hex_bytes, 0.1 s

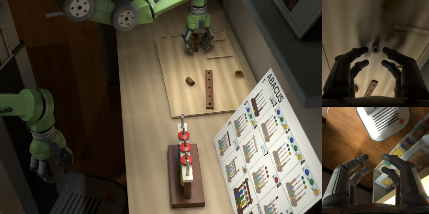R -338 940 800, 0 100 0, 69 0 72, 30, tips 18 -23 146, 18 23 147, -18 23 147, -18 -23 147. L 109 938 1420, 0 100 0, 97 1 25, 32, tips 18 24 147, 18 -24 147, -18 -24 146, -18 24 147. Base. Camera 982, -2 66 75, 100 4 0

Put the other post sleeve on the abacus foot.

800800800800800800C2F8008008008008008008008008008008008007FE7FE82E800800800BEF800800800800800800800800800800800800800800800
